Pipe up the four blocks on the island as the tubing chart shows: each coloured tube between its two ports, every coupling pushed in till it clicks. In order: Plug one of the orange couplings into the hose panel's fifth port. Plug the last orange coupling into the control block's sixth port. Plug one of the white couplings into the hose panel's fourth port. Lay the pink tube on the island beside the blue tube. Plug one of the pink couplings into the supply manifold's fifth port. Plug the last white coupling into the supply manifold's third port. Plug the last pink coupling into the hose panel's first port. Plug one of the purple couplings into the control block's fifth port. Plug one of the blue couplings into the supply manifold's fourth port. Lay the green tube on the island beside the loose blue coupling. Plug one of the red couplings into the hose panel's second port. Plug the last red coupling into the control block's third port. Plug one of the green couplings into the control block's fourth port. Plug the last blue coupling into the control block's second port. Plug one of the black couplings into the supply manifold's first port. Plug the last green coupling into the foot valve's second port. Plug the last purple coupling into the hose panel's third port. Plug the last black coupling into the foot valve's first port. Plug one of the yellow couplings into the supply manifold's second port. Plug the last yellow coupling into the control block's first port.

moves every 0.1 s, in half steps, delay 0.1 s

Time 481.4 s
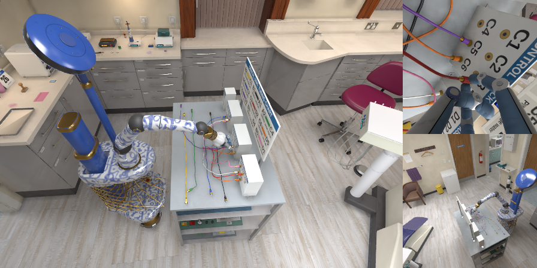C549 R544732429571570506570429506017t500528602i510500644m490496644e418677420

hold
hold
hold
Rt500500498i488499494m512502494
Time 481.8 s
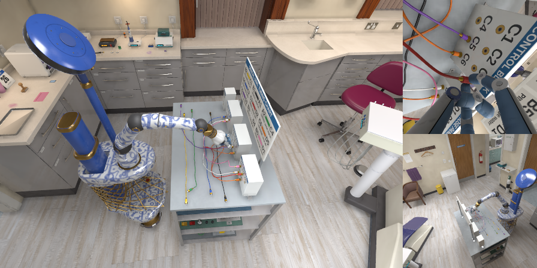C549 R543730428570571505571429505017t500528602i510500644m490496644e418677420

Rt500500499i484499492m517502492
hold
Rt500500501i485498492
Ri486496492m518501491
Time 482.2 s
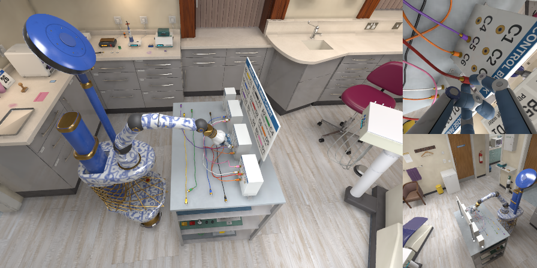C549 R543730428570571505571429505017t500528601i509502644m489497644e418677420

hold
Rt500500498
hold
hold
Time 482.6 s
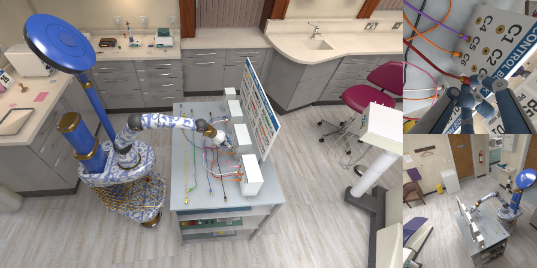C549 R543730428570571505571429505017t500528600i509502644m489497645e418677420

R479494497500504500500
R454490493500510500500
R441490489500520500500
R441494484500530500500
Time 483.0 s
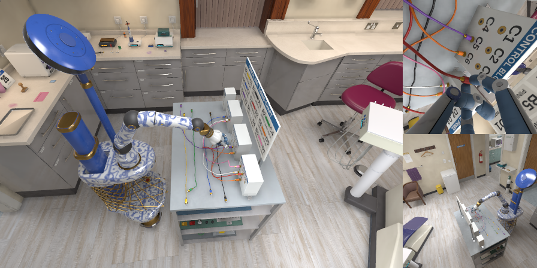C549 R537729427571571501571429501017t500528599i509502644m489497645e413674422

R440496483500536500500
R439496481500538500500
R441498480499538503500
R443498479499538503500
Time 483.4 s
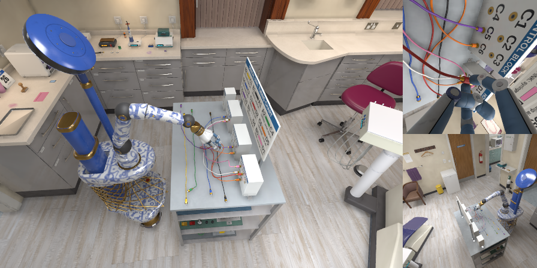C549 R524728422569570483568429483016t500528599i509502644m489497644e402668431

R443498479498538501500
R441498480498538501500
R443504479501538502500
R445512478501538502500
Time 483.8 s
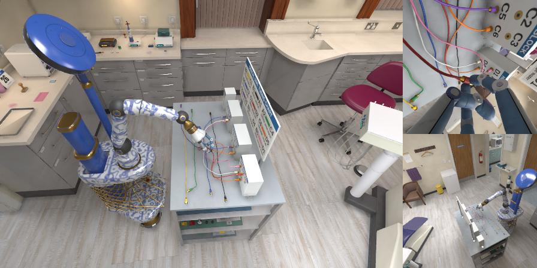C549 R511728417562570466561429465016t500528599i509502644m489497644e394666435

R448522481498538501500
R451532482498540501500
R456540484499538503500
R462544485499538503500
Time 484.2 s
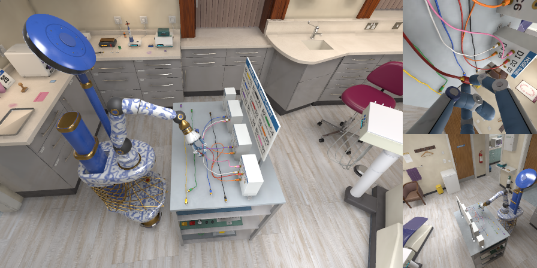C549 R499735411548571448548429448016t500528599i509502644m489497644e392665437

R465548488500538500500
R467552487500538500500
R467554487501538502500e540510496
R469554486499538503500
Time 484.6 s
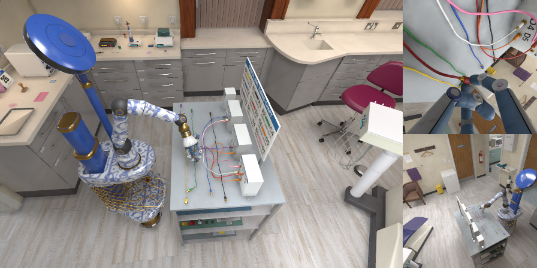C549 R492744409535571438534429438016t500528599i509502644m489497644e396666438

R474556488498536501500
R479554493500532500500
R486556494500522500500
R494550496
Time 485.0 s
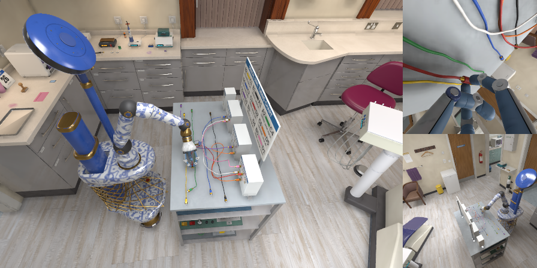C549 R486756406518571432518429432017t500528599i509502644m489497644e405669437

R498532501
hold
hold
R500500500
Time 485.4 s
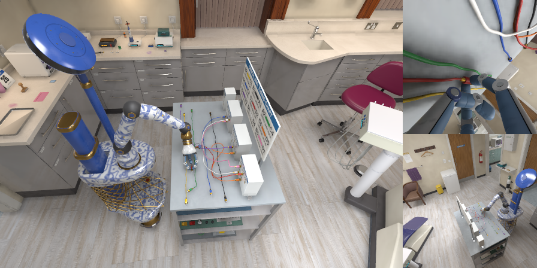C549 R486761406517570431517429432016t500528599i509503644m489497644e410671437

Rt500499499i500501498m501502498
Ri506503499m494503499
hold
Rt500500501i506503499m494503499
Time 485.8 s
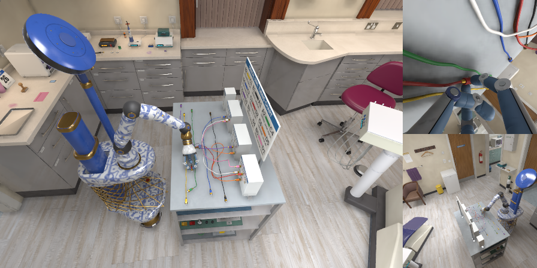C549 R486761406517571431517429431019t500527598i511505643m487499643e410671437

Ri507504500m494504501
Rt500501502i503503502m498504502
Ri500501503m501505503
Rt500501502i497500502m503505502
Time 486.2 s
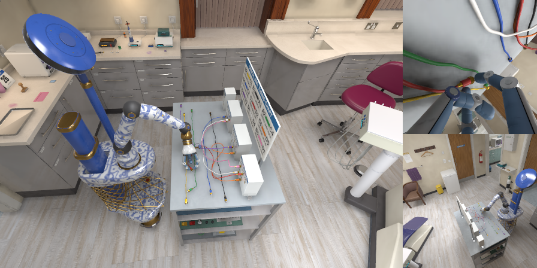C549 R486761406517571431517429432028t500528600i518509644m481503644e410671437

Rt500501502i498500502
Rm502503501
Ri499500501
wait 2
R498498501500494500500
